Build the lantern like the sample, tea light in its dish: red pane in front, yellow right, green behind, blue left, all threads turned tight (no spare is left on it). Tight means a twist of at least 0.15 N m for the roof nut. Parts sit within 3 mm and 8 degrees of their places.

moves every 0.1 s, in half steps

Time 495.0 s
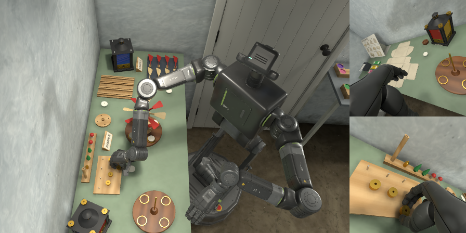C555 R468871422500600499406500534019t515528625i524561625m506563626r490540566l479539559e500782482 L559807352500600500574500567096t515512623i521394624m504394625r487393622l472396602e653770346

Rr500500497l500500497
R501492502t500508498i499496499
R501482502t501508498i499495499m500497499r500500497
R499466503t501509497m500496498r500500497l501501498
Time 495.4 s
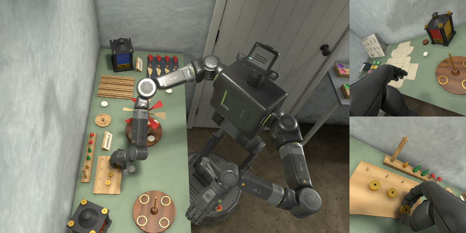C555 R468869423500600499406500534017t515530624i524561626m506564625r490540562l479539556e499781482 L559807352500600500574500567096t515512623i521394624m504394625r487393622l472396602e653770346

R500450504i499494498l501501498
R497432517m500495498r500500497l501501498
R493420539t501509498r500500497l500500498e479448548
R487420567500498500500t501510498l500500498e477442574
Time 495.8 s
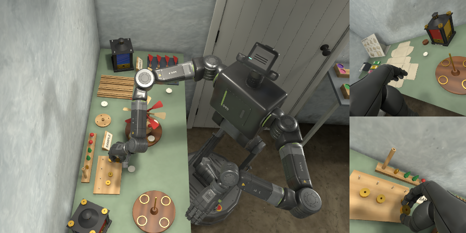C555 R467856427500600499406500534017t515530624i524560625m506563625r490540559l479540554e496774489 L559807352500600500574500567096t515512623i521394624m504394625r487393622l472396602e653770346

R485432590500496500500t502511497i499494498r500501497l500500498e479446597
R480448608502496499500t502513497l500501498
R480462617502496499500i498493498m500495498
R480472617500496500500r499501499l500501499
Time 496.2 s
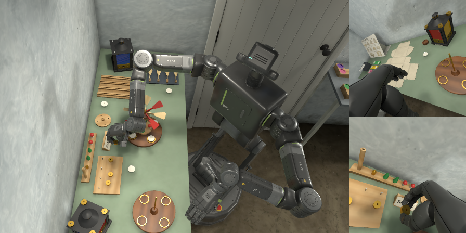C555 R463846449500600500405500531016t515530624i524560626m506563625r491541557l479541551e493765510 L559807352500600500574500567096t515512623i521394624m504394625r487393622l472396602e653770346

R480476617500494500500l500501499e511484620 Le500500500
R478478618r499502499e521488619
R478476618500496500500e530492619
R480478617500496500500e539502619
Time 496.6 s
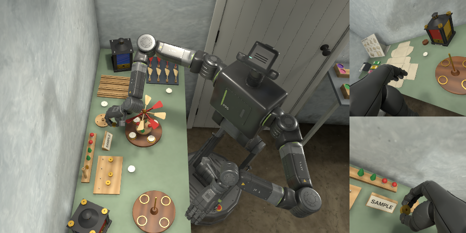C555 R459842473500600499404500528017t515530624i524560626m506563625r490543556l478542551e497763535 L559807352500600500574500567096t515512623i521394624m504394625r487393622l472396602e653770346

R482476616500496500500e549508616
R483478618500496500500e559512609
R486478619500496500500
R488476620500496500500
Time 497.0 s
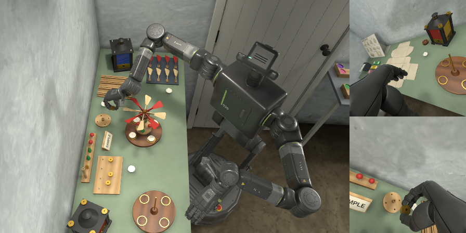C555 R455838496500600499403501525017t515530624i524560626m506563625r490543556l478542551e508765558 L559807352500600500574500567096t515512623i521394624m504394625r487393622l472396602e653770346

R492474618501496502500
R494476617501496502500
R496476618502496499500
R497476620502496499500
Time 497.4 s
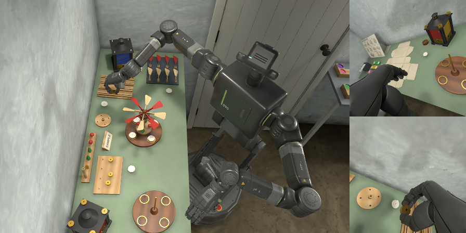C555 R453833521500600499402501522013t516532624i523558625m506563625r490543556l478542551e525772575 L559806352500600500574500567096t515512623i521394624m504394625r487393622l472396602e653770346

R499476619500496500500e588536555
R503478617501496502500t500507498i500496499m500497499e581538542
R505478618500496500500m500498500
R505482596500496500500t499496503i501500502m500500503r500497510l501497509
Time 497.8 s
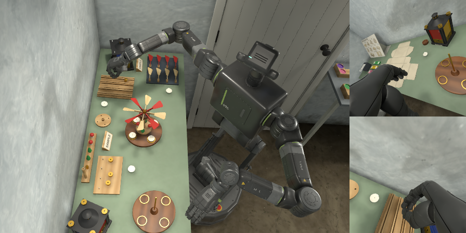C555 R454829545500600499402500520000t516542622i523553624m506557623r490543556l478542551e542779584 L559806352500600500574500567096t515512623i521394624m504394625r487393622l472396602e653770346

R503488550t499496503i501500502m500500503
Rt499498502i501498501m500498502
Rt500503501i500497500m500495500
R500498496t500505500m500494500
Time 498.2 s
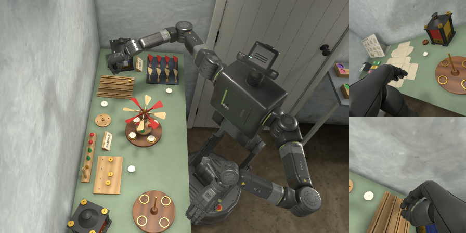C555 R454828548500600499402500519000t515540625i524552626m506555626r490540566l479539559e545780586 L559806352500600500574500567096t515512623i521394624m504394625r487393622l472396602e653770346

Rt500503500m500497500
Rt500504498i499497499m500498499
Rt500501499i500501500m500498498
Rt500487502i501517503m499491489
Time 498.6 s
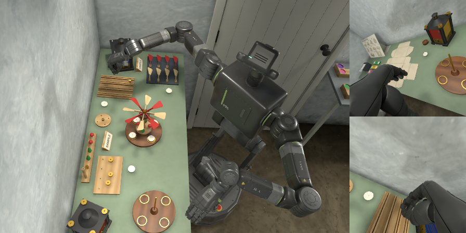C555 R454828549500600499402500519000t515541624i524552626m506552624r490540566l479539560e545779586 L559806352500600500574500567096t515512623i521394624m504394625r487393622l472396602e653770346

Rt500473503i499535503m499486471
Rt498457501i496546500m500491459
Rt501463498i493536496m501500462
Rt501473496i494522495
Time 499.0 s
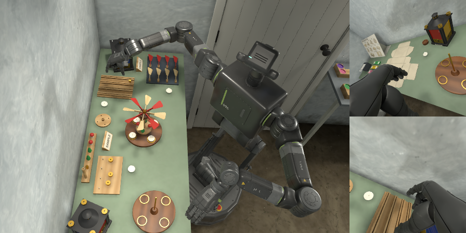C555 R454828549500600499402500519057t515499626i519600626m506541579r490540566l479539560e545779586 L559806352500600500574500567096t515512623i521394624m504394625r487393622l472396602e653770346

Rt501485496i495509497
Rm500501498
hold
R502504499i499501500e499480503 L501506497e497522499
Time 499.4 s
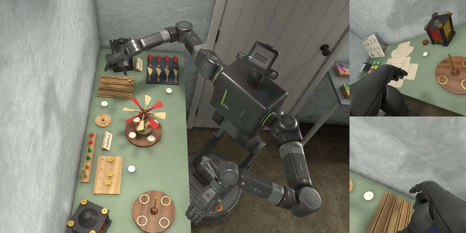C555 R454828549500600499402500519071t515488623i516605624m506543574r490540566l479539560e545779586 L559806352500600500574500567096t515512623i521394624m504394625r487393622l472396602e653770346

R500518500t500499500e496458504 L501522497e492558502
R501536497e489448501 L501542497e490588503
R501546497e487458496 L501550497e488594504
R501550497e487480491 L501552497e487592502
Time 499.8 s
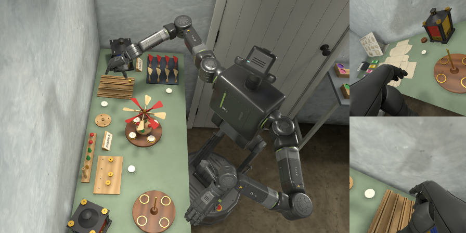C555 R454835549500600499402500519072t515487623i515604624m506543574r490540566l479539560e544771586 L559813352500600500574500567096t515512623i521394624m504394625r487393622l472396602e651784346

R501546497e490494489 L501548497e486588503
R501542497e489498487 L499544498e486586503
R502536499e491494487 L501538497e484580504
R502524499e495488485 L502526499e481574503
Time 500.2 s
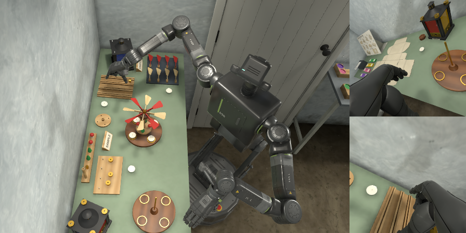C555 R454845549500600499402500519071t515488623i515604624m506543574r490540566l479539560e541770584 L559824352500600500574500567096t515512623i521394624m504394625r487393622l472396602e649802347

Re496482488 L502508499e484548504
Le488522504
L501496497
hold
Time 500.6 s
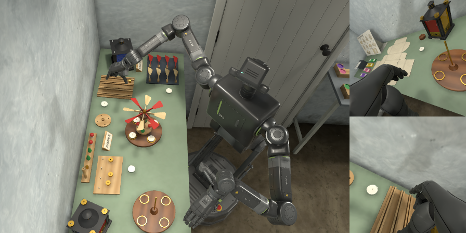C555 R454846549500600499402500519071t515488623i515604624m506543574r490540566l479539560e541767582 L559824352500600500574500567096t515512623i521394624m504394625r487393622l472396602e646808347

hold
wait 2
R501498497
R502498499t500508502i500497501
R505500506496506502500t500514501i500492501
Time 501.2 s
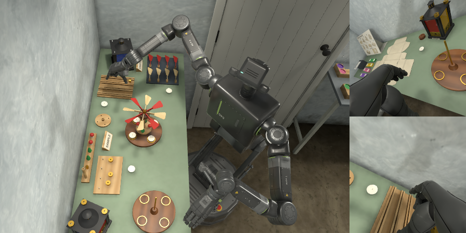C555 R454846549500600499402500519067t515491624i515603625m506543574r490540566l479539560e541768582 L559824352500600500574500567096t515512623i521394624m504394625r487393622l472396602e647808347

R512502514495512503500t500516501i500488501
R521504525493520504500t500512500i500490500
R527504531490528503500t500511500
R529506535487532504500t500513500i500493499
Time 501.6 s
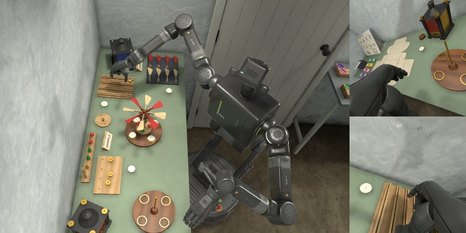C555 R458847554497600493406500534044t515508624i515590626m506543574r490540566l479539560e545766584 L559824352500600500574500567096t515512623i521394624m504394625r487393622l472396602e647808347

R528506538487534506500t500512500i500489500
R528506533488536508500t500510500i500488500
R525506528488536508500t500502500i500488500
R521504523490536512500t500501500i500495500
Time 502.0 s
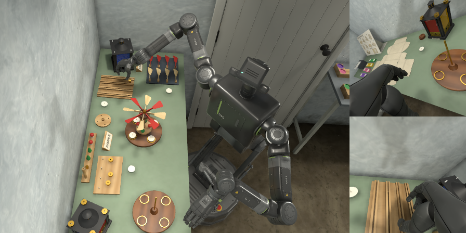C555 R463848561489598486417499556027t515518624i515576626m506543574r490540566l479539560e551766586 L559824352500600500574500567096t515512623i521394624m504394625r487393622l472396602e647808347

R519504520493536513500t500501500i500495500
R518504518493536513500t500503500
R518504518493536513500t500502500i500496500
R517502516493534513500t500507499i500491499m500500498r500501498l500501498
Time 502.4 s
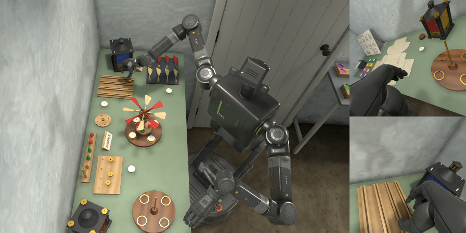C555 R466850565476596485435495576023t515520624i515572626m506543574r490540566l479539559e555769587 L559824352500600500574500567096t515512623i521394624m504394625r487393622l472396602e646808347

R516502514493534513500t500501500i499500500m500501500r500500501l500501500
R515502513493534513500r500500501
R513504512494536514500i500504500m500500501l500500501
R514504511494536514500
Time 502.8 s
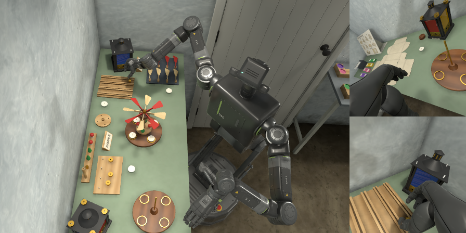C555 R468850568463592488456494589022t515521624i515572625m506544574r490540566l478539559e557773588 L559824352500600500574500567096t515512623i521394624m504394625r487393622l472396602e646808347

R513504509493536513500
R511504508491536513500
R511508508493536513500
R510508506493534513500e491526500
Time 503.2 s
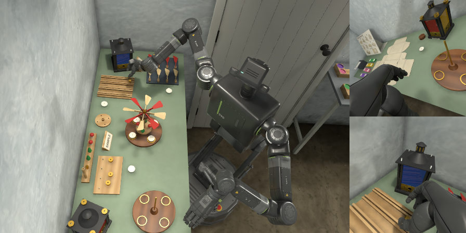C555 R470851570453588492477496597022t515521624i515572625m506543574r490540566l478539559e556776589 L559824352500600500574500567096t515512623i521394624m504394625r487393622l472396602e646808347

R509510504493534513500
R510518506495528512500
R512528510497522508500
R509536509497512504500
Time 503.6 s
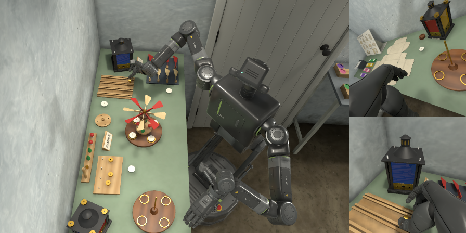C555 R472856573445584500498499600022t515521624i515572625m506543574r490540566l478539559e554780588 L559824352500600500574500567096t515512623i521394624m504394625r487393622l472396602e646808347

R506534504
R503522501500500500500
hold
hold
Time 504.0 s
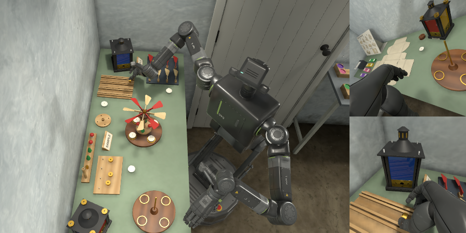C555 R472860573445584499499500600022t515521624i515572625m506543574r490540566l478539559e552781588 L559824352500600500574500567096t515512623i521394624m504394625r487393622l472396602e646808347

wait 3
R500496496
hold
R500498496
hold
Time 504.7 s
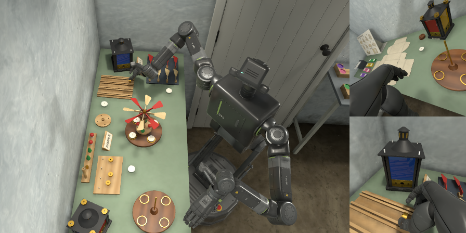C555 R472860573445584499499500600022t515521624i515572625m506543574r490540566l478539559e552781588 L559824352500600500574500567096t515512623i521394624m504394625r487393622l472396602e646808347

hold
hold
R501512497
R502524499500502500500
R502528499
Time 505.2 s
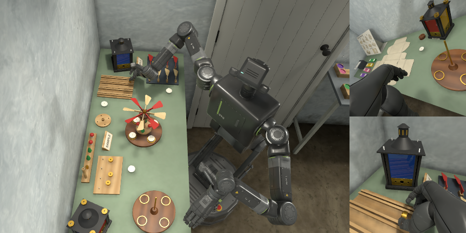C555 R472862573446584499499500600022t515521624i515572625m506543574r490540566l478539559e550782588 L559824352500600500574500567096t515512623i521394624m504394625r487393622l472396602e646808347

R502522499
R501518497
R501518497
R501518497
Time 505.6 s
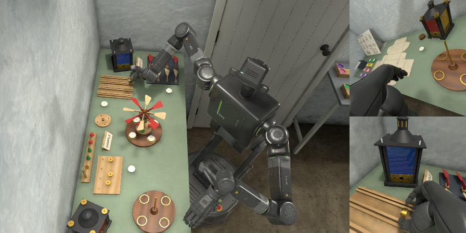C555 R472868573445584500500500600022t515521624i515572625m506543574r490540566l478539559e548783587 L559824352500600500574500567096t515512623i521394624m504394625r487393622l472396602e646808347

R501516497
R499510498
hold
hold
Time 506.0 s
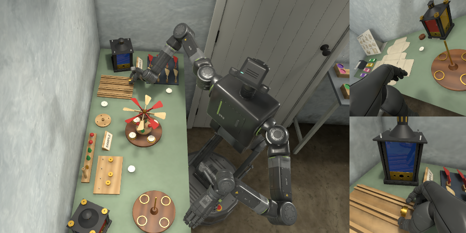C555 R473870573445584500500500600022t516521624i515572625m506543574r490540566l478539559e546783586 L559824352500600500574500567096t515512623i521394624m504394625r487393622l472396602e646808347

Rt499503500i499498500
Rt499506500i500496500
hold
Rt500505500i500495500
Rt500500499i500495500
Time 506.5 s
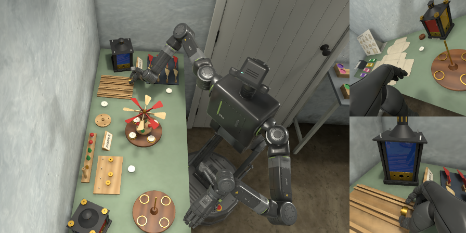C555 R472870573445584500500500600017t515525625i515570625m506543574r490540566l478539559e546783586 L559824352500600500574500567096t515512623i521394624m504394625r487393622l472396602e646808347

Ri500495500
R501500497i500494500
Rt500499500i500494499
Ri500494500
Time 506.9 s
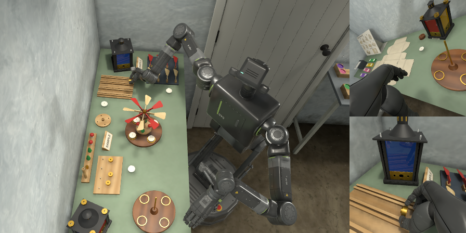C555 R473871573445584500500500600015t515524624i516565626m506543574r490540566l478539559e546783586 L559824352500600500574500567096t515512623i521394624m504394625r487393622l472396602e646808347

Rt500500501i500497499
Rt500505499i500493498m500500499r500500499l501500499
Rt501510498i502490496m500500497r500500497l501500497
Rt501511497i502489496
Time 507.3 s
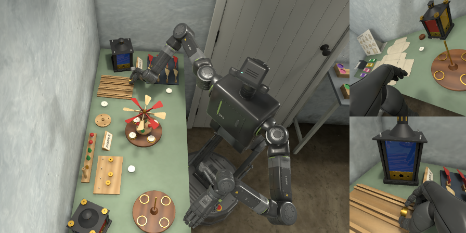C555 R473871573445584500500500600015t515524624i516563625m506543572r490540564l479539558e546783586 L559824352500600500574500567096t515512623i521394624m504394625r487393622l472396602e646808347

Ri502489497m500500497r500500497
Rm500500497r500500497l501500498
Rm500500497l501501498
Rm500500497r500500497l500500498
Rm500500497r500501497l500500498
hold
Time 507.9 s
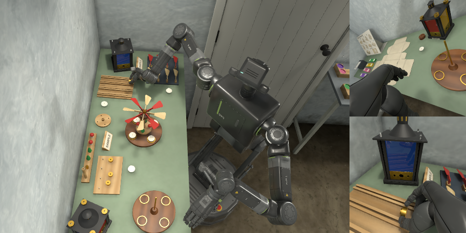C555 R473871573445584500500500600015t515524624i516563626m506544567r490540560l479540554e546783586 L559824352500600500574500567096t515512623i521394624m504394625r487393622l472396602e647808347

Rm500500497r500501497l500501498
hold
hold
Rt501511498m500501498r500501499l500501499
hold
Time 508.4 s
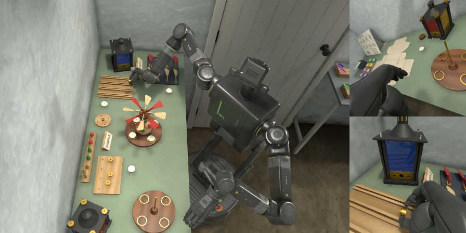C555 R473871573445584500500500600015t515524624i516563626m506544564r490541557l478541552e546783586 L559824352500600500574500567096t515512623i521394624m504394625r487393622l472396602e647808347

R501494497
Rr500501499
hold
hold
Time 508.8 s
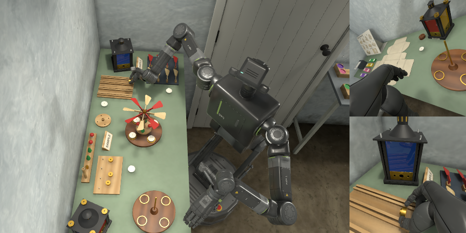C555 R473870573445584500500500600015t515524624i516563626m506545563r490542556l478542551e546783586 L559824352500600500574500567096t515512623i521394624m504394625r487393622l472396602e647808347

hold
R499494498
hold
R501492497
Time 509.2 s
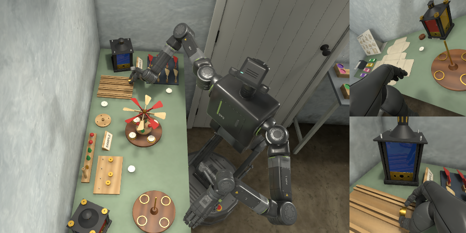C555 R472870573445584500500500600015t515524624i516563626m506545563r490542556l478542551e546783586 L559824352500600500574500567096t515512623i521394624m504394625r487393622l472396602e647808347

R502490499
R502488499e511504504
R502484499
R501484497
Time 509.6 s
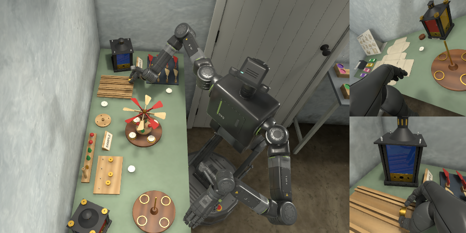C555 R472868573445584500500500600015t515524624i516563626m506545563r490542556l478542551e548783587 L559824352500600500574500567096t515512623i521394624m504394625r487393622l472396602e647808347

R501488497
R502492499
hold
hold
hold
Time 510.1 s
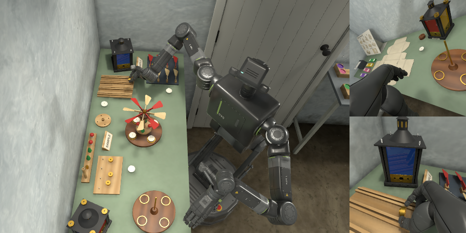C555 R473867573445584500500500600015t515524624i516563626m506545563r490542556l478542551e549783587 L559824352500600500574500567096t515512623i521394624m504394625r487393622l472396602e647808347

R499500498
R499506498
R501508497
R500508496
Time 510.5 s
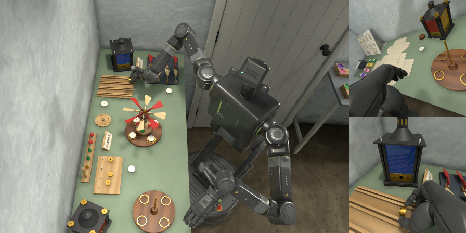C555 R473869573445584500500500600015t515524624i516563626m506545563r490542556l478542551e548783587 L559824352500600500574500567096t515512623i521394624m504394625r487393622l472396602e647808347

R500506496
R501506497
hold
R499502498
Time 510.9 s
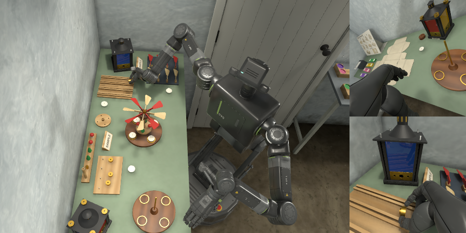C555 R473870573445584500500500600015t515524624i516563626m506545563r490542556l478542551e547784586 L559824352500600500574500567096t515512623i521394624m504394625r487393622l472396602e647808347

Rt501508499i501493498m500500502r500500502l501499501
Rt500502499i500502499m500500504r500499504l501499504
Rt500498500i499508500m500499510r500499506l500499505
Ri499509500m500499508r500499504l500499504
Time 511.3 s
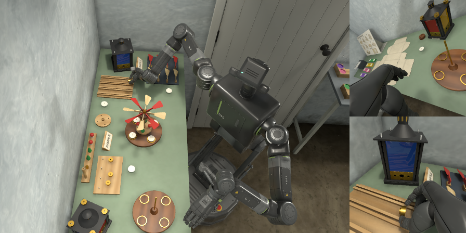C555 R472870573445584500500500600016t515525624i516566625m506544567r490541560l479540555e546784586 L559824352500600500574500567096t515512623i521394624m504394625r487393622l472396602e647808347

hold
R502498499m500500502r500500502l500500502
Rt500499500m500500502l500500502
Ri500503500r500500502
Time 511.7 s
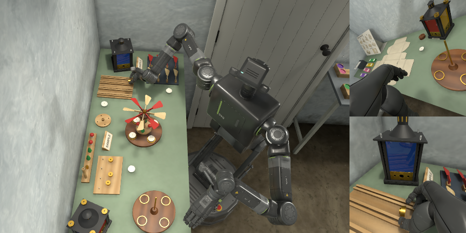C555 R472870573445584500500500600020t515522624i515571625m506543574r490541563l478540558e546784586 L559824352500600500574500567096t515512623i521394624m504394625r487393622l472396602e647808347

R502496499r500500502
R502494499l501500501
hold
Ri500499500r500499501
Ri500498500l500499501
hold
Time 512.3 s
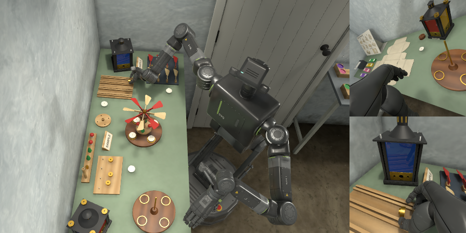C555 R473870573445584500500500600021t515522624i515572625m506543574r490540566l479539560e547784586 L559824352500600500574500567096t515512623i521394624m504394625r487393622l472396602e646808347

hold
R496496497500490500500t500501500
R495496498502480499500t500506499i500495499m500500499r500500499l500500499
R496498500502478499500t500501500i500499500m500501500r499500500
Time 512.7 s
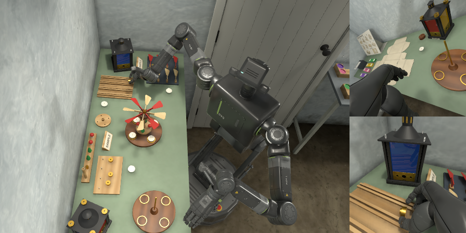C555 R472870573446584496491500600017t515525624i515570625m506543574r490540566l478539560e548783587 L559824352500600500574500567096t515512623i521394624m504394625r487393622l472396602e646808347

R495498498500480500500t500505499i500495499m500500499r500500499
R496498497500486500500t500498501i500501501m500500501r500500501
R499498498l501500500
hold
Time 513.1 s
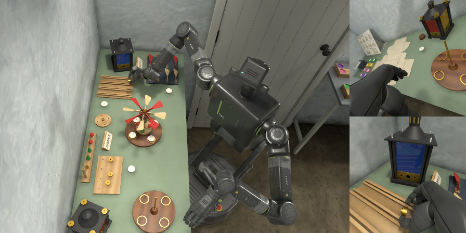C555 R471870573447584491483500599019t515523625i515571626m506543574r490540566l479539559e550782587 L559824352500600500574500567096t515512623i521394624m504394625r487393622l472396602e646808347

Rt500502500i499497500
Rt500506500i499494500
Ri500494500
Rt500505500i501494500
Rt500505500i501493500
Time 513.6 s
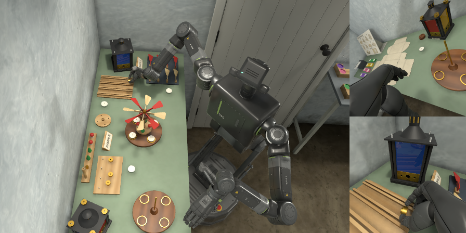C555 R471870573447584491483500599010t515529625i515564626m506543574r490540566l479539559e550782587 L559824352500600500574500567096t515512623i521394624m504394625r487393622l472396602e647808347

Rt500500499i501494500
Rt500502499i500497499
Rt501507498i501494498m500500498r500500498l500500499
Rt501509498i501494497m500500497r500500497l500500498
